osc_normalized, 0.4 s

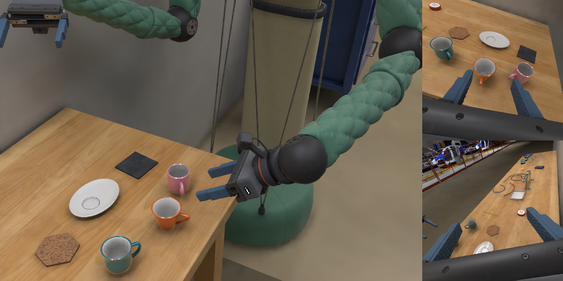R 884 -275 346, 84 48 -26, 50 -87 1, 110. L 907 165 139, 12 -84 -54, -99 -13 -1, 65. Camera 1545 451 767, -73 -33 -60, -43 90 3

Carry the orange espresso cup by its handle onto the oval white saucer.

[0.001, 0.004, -0.002, 0.000, 0.000, 0.000, -1.00, 0.133, -0.131, -0.103, 0.064, 0.028, -0.082, -0.18]
